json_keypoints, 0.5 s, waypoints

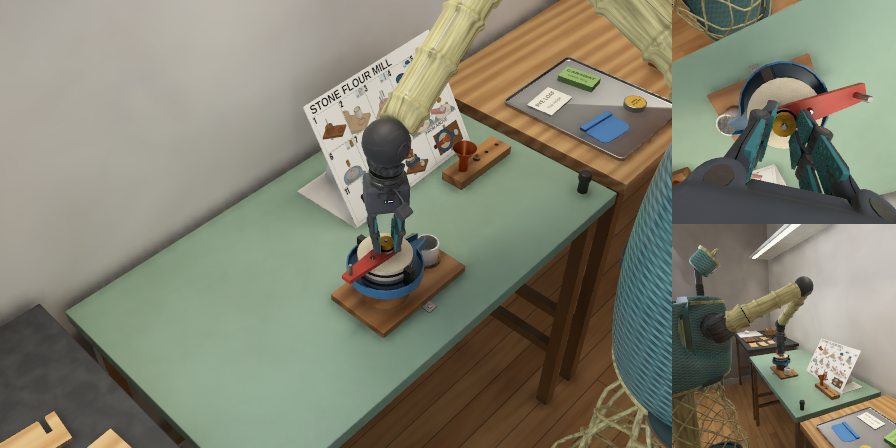R 632 -13 170, -1 0 -100, 81 59 -1, 26. Base. Camera 116 1023 1299, 38 -62 -69, -87 -49 -3
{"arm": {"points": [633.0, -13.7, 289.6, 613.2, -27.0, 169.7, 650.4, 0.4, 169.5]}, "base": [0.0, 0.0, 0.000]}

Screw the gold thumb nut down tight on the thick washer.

{"arm": {"points": [633.0, -14.3, 289.3, 616.2, -8.0, 169.4, 649.3, -19.7, 169.3]}}
